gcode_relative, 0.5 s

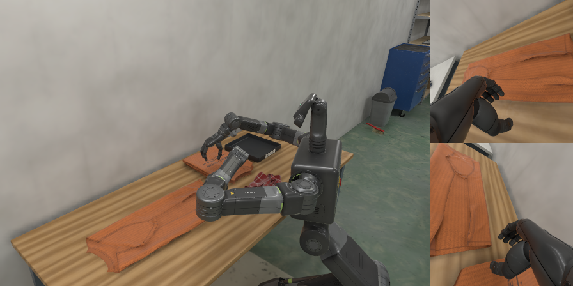R 545 -193 160, 0 0 -100, 85 53 0, 50, tips 15 14 124, 21 79 126, 4 79 126, -13 80 121, -28 82 109. L 407 97 149, -9 -1 -100, -98 -20 9, 50, tips 15 -14 124, 21 -79 125, 4 -79 125, -13 -80 122, -28 -81 109. Base. Camera -33 1255 992, 33 -84 -43, -93 -37 2

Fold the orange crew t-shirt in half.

T1 G91 G1 X31.0 Y28.4 Z-50.4 A-0.3 B0.0 C19.4 S49.8
T2 G91 G1 X6.6 Y-89.3 Z-48.6 A0.8 B-2.9 C12.9 S50.1
